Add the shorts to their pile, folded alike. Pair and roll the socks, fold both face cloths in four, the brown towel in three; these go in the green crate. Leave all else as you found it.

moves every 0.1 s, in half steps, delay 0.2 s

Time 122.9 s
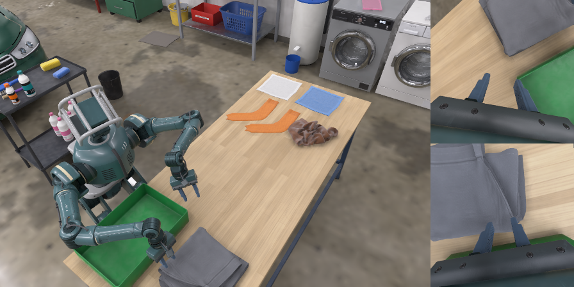C544 R437805407516598487440500420035e353760413 L460786469528594480405524483049e461744553

R490438536497500497504
R493448533497500497500
R494458529
R499478517500500497500
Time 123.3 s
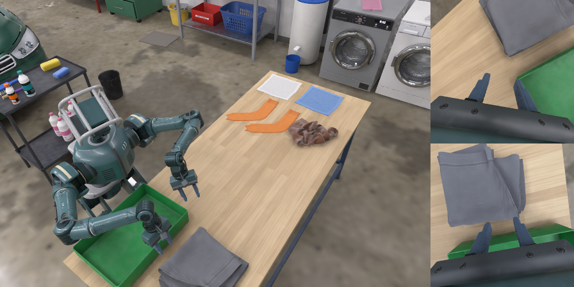C544 R434790414520597485440499420044e350753413 L460786469528594480405524483049e461744553

R501494506
hold
hold
R491504505502506501500 L504502501500494503500
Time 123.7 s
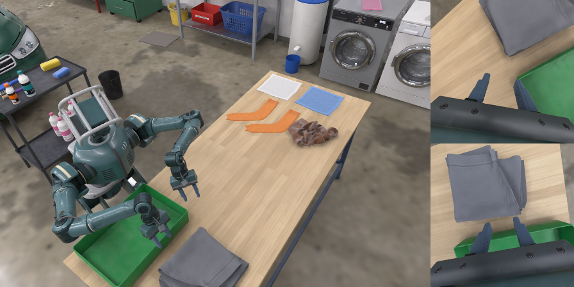C544 R434786417521597484440500420044e350751414 L460786469528594480405524483049e461744553

R480506512503514503500 L510506503499490504500
R473508517505520504500 L513510506499486504500
R470508517506522502500 L515510507501484506500
R466510519507524504500 L516512506499482507500
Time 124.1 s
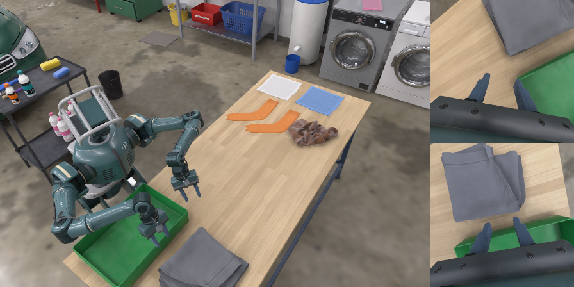C544 R430787419518597484433501426044e348751413 L462787470527594481405522476049e461745554

R464512522507526504500 L518512507499480507500
R461514525507528504500 L519512508499480507500
R458514525507532504500 L521514509499478510497
R455514525509532505500 L522514508499476510500
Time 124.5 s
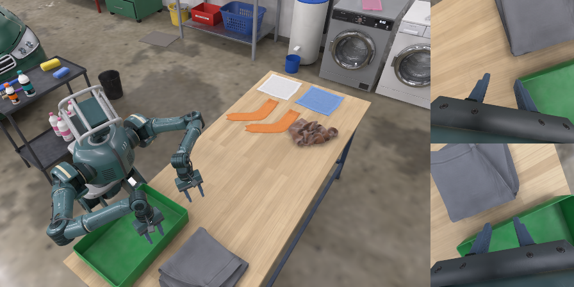C544 R424789423514598486422502438044e346752412 L465789471525596484408518465049e462746554

R454514527510532503500 L522514508498476509500
R454514527509534505500 L522514508498476509500
R454514527509534505500e477498494 L522514508499476510500
R457514527509532505500 L524516509501476508500
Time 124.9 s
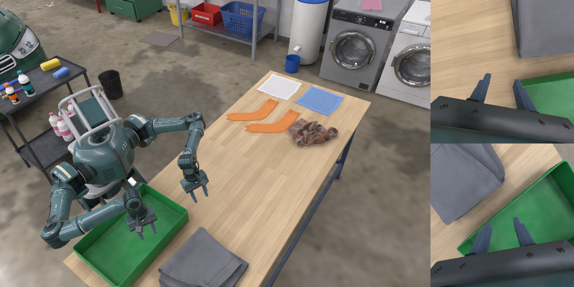C544 R414792429508599490409503459044e340753410 L470792473520597487415511449046e462749555

R458512525507532504500 L521516509499476507500
R458514525507530504500 L519514508498478509500
R462512523507528504500 L518510507498480509500
R465510520507524504500 L518510507499482507500
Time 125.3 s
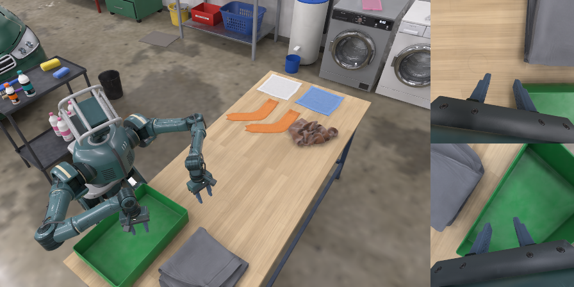C544 R403795435503600494401502485044e334753408 L475796475515598490426504433046e463751555

R469510518507522504500 L515510507501484506497
R473510517506520502500 L513510506501484506497e500500500
R478508513504516501500 L512508505499488504500e500498500
R486504507503510503500 L507502501499494502500
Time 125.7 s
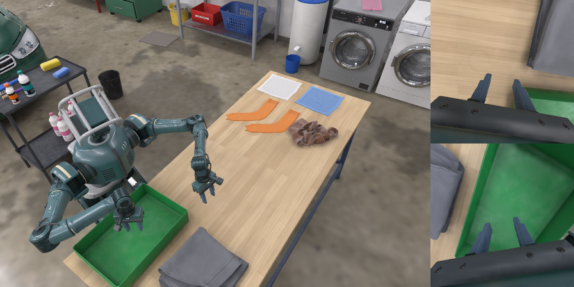C544 R397797439500600498400500501044e331754407 L478798477512599491434501425043e464753556

R495500503 L502500501500498500500
R500500500500500500500 L500500500
hold
R500500500
hold
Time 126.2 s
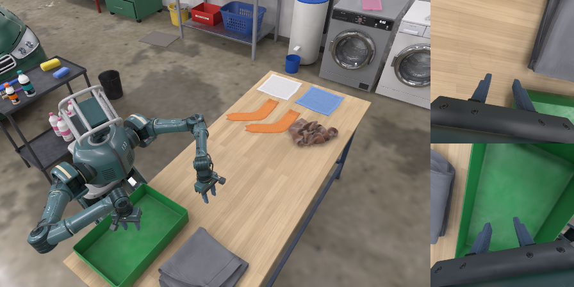C544 R395798440499600500400499507044e329755406 L479798477511599491437500422043e464752556

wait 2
B500501500
B500503500
B499505500
B499506500
B499508500
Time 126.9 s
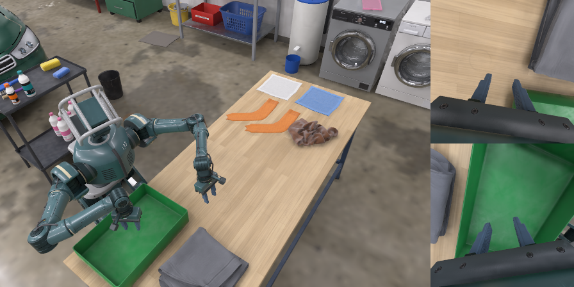C544 R395798441500600500400500507044e329755407 L479798477511599491437500422043e464752556

B499509500
B499511501
B499512501
B499514500
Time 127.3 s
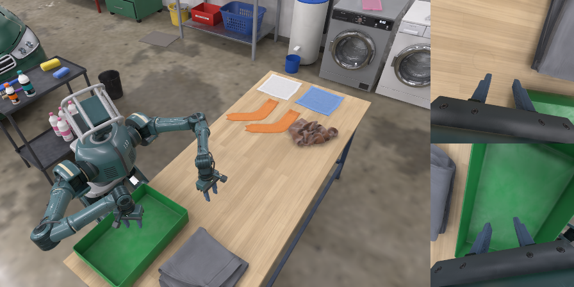C544 R397798443500600500400500507044e331755410 L481798480511599491437500422043e466752559

B499515500
B498516500
B498518501
B498520501
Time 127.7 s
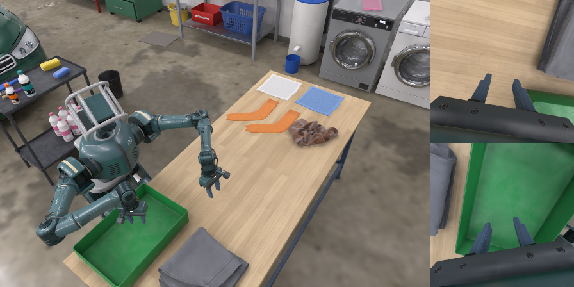C544 R400798448500600500400500506044e334755415 L484798485511599491437500422043e469752564

B498521501
B498522500
B498523500
B497525501
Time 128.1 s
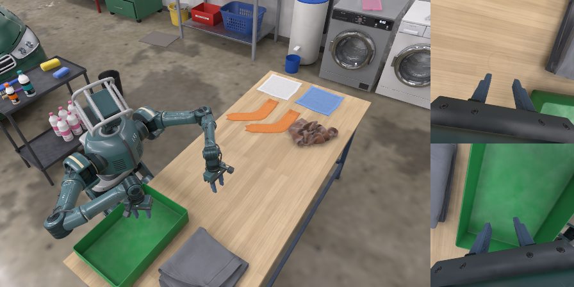C544 R405798456500600500400500506044e339755422 L489798493511599491438500422043e473752572

B497526501
B497527501
B498528500
B497530500
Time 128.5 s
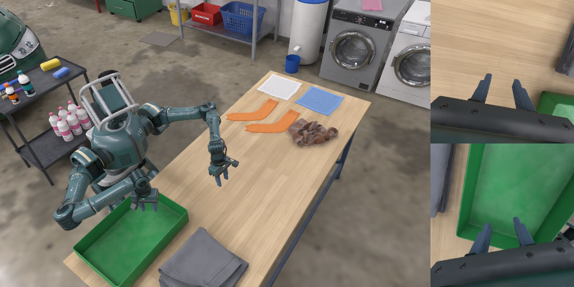C544 R411798465500600500400500506044e345755431 L495798502511599491438500422043e479752581

B497531501
B497532501
B497533501
B496533501
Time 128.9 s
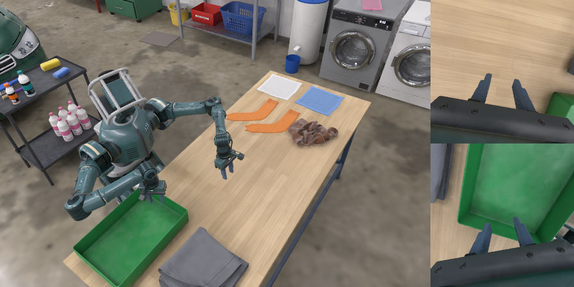C544 R419798477500600500400500506044e354755444 L503798515511599491438500422043e488752595

B496534501
B497535501
B497537501
B496537501
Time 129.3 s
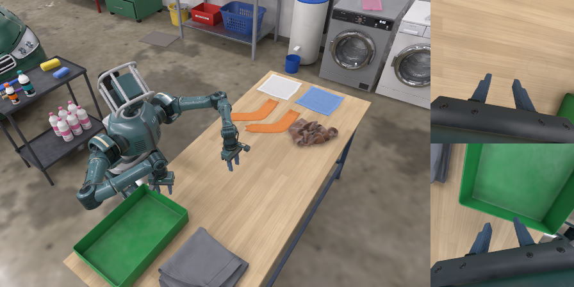C544 R426798488500600500400500505044e360755454 L510798526511599491438500421043e494752604

B496538501
B496538501
B496538501
B496539501
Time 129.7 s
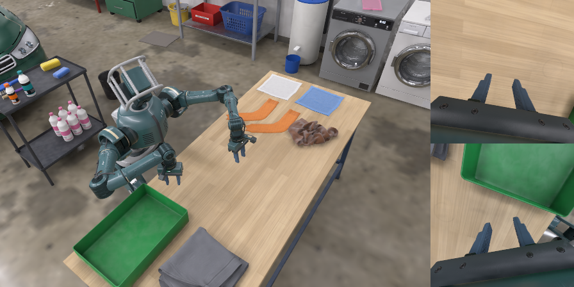C544 R435798502500600500400500505044e369755467 L519798540511599491438500421043e502752619

B496539501
B496540501
B496541501
B496541501
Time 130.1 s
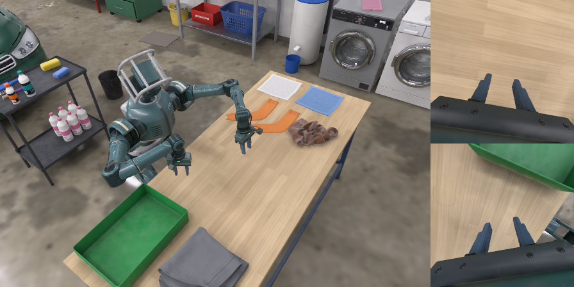C544 R444798516500600500400500505044e378755482 L528798555511599491439500421043e511752633

B496541501
B496541501
B496541501
B496541501
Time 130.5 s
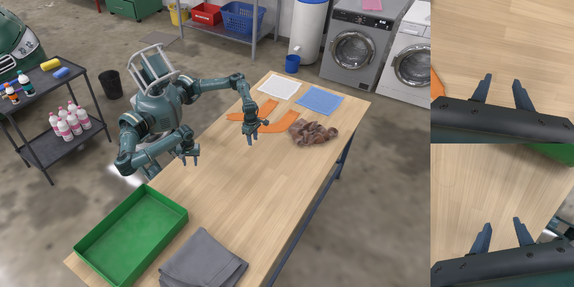C544 R455798534500600500400500505044e391755501 L539798572511599491439500421043e523752653

B496541501
B496541501
B496542501
B496541501
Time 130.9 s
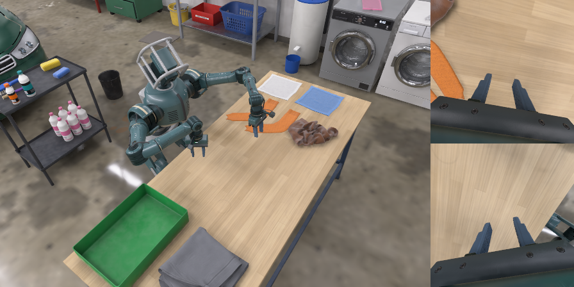C544 R464798547500600500400500504044e398755512 L547798586511599491439500421043e530752664

B496540501
B496540501
B496541501
B496541501
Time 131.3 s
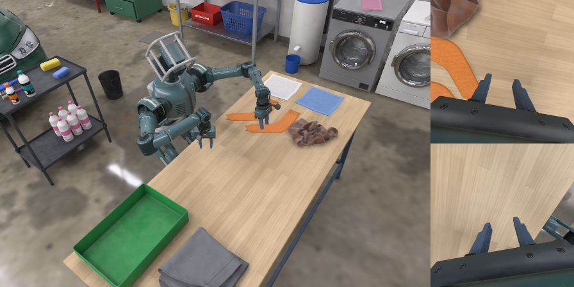C544 R473798562500600500400500504044e408755527 L557798601511599491439500420043e539752680

B496540501
B496538501
B496537501
B496537501
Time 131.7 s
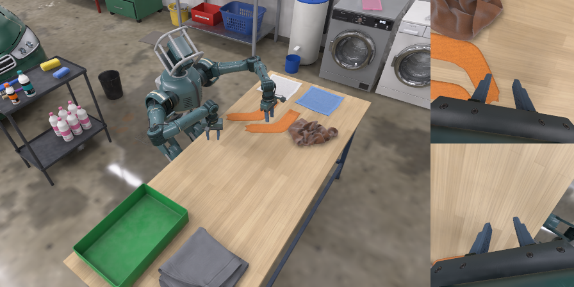C544 R483798578500600500400500504044e418755542 L566798617511599491440500420043e549752696

B496537501
B496537501
B496536501
B497535501
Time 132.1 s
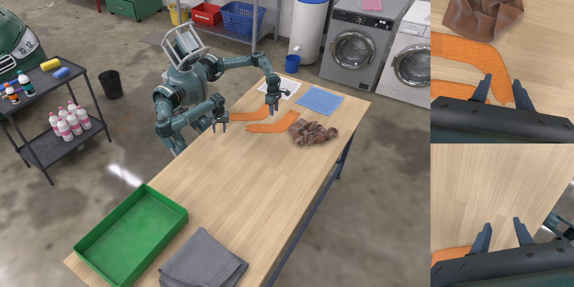C544 R491798592500600500400500503044e426755556 L575798631511599491440500420043e557752710

B497533501
B497532501
B497532501
B497531500
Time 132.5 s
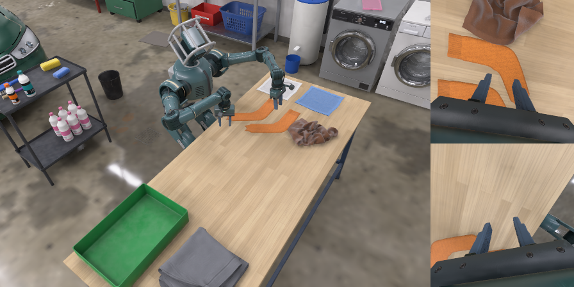C544 R500798605500600500400500503044e435755569 L583798645511599491440500420043e565752723

B497530500
B497528501
B497528501
B497526501
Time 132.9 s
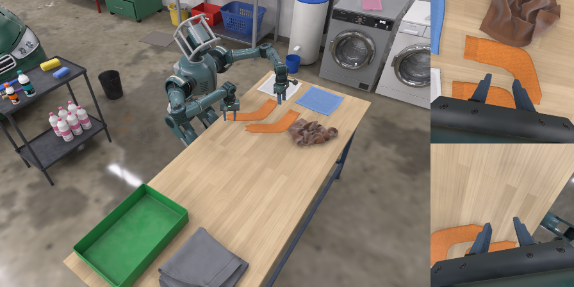C544 R507798617500600500400500503044e442755581 L590798657511599491440500420043e572752735

B497525501
B498524501
B498522500
B498521500
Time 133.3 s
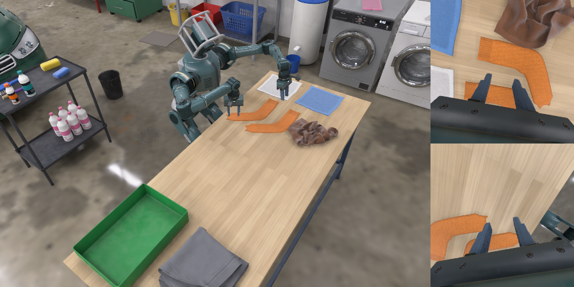C544 R513798627500600500400500503044e448755591 L596798667511599492440500420043e577752746

B498520500
B498519501
B498517501
B499515500
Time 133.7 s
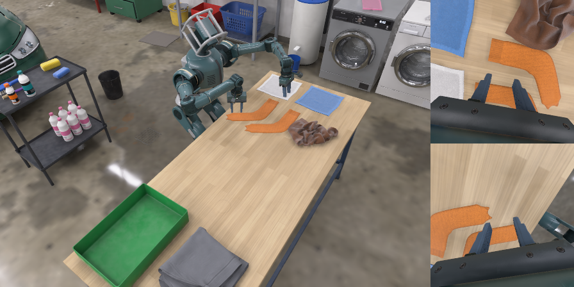C544 R518798635500600500400500503044e453755599 L601798675512599492441500420043e582752754

B499513500
B499512500
B499511500
B499510500
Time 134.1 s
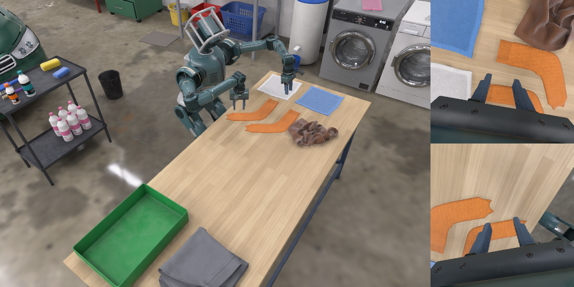C544 R522798641500600500400500502044e457755606 L604798682511599492441500420043e586752761

B499508501
B499507501
B499505500
B500503500
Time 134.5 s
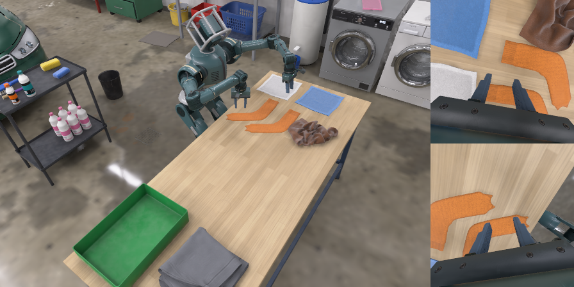C544 R524798645500600500400500502044e459755609 L607798686512599492441500419043e588752764

hold
hold
hold
hold
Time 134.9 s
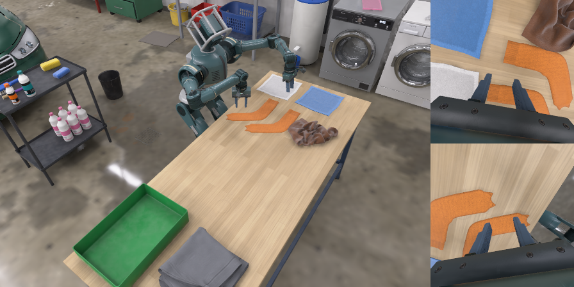C544 R525798646500600500400500502044e460755610 L607798686512599492441500419043e588752765

E508501
E526506
E544511
E547512
E533509
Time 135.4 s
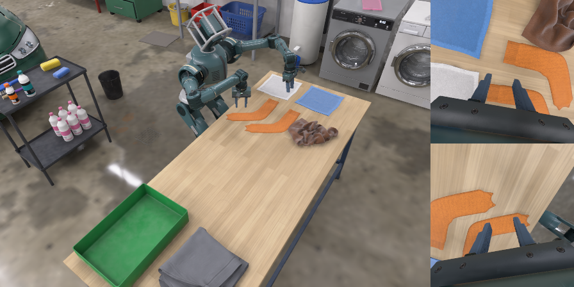C544 R525798646500600500400500502044e460755609 L607798686512599492441500419043e588752765

hold
hold
hold
hold
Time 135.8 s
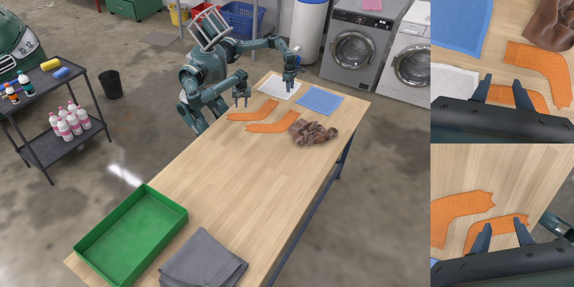C544 R525798646500600500400500502044e460755610 L607798686512599492441500419043e588752765

hold
hold
R510514493 L507514490501500502500
R518530487 L513530478502500503500
R525542484500502500500 L518544470501500504500
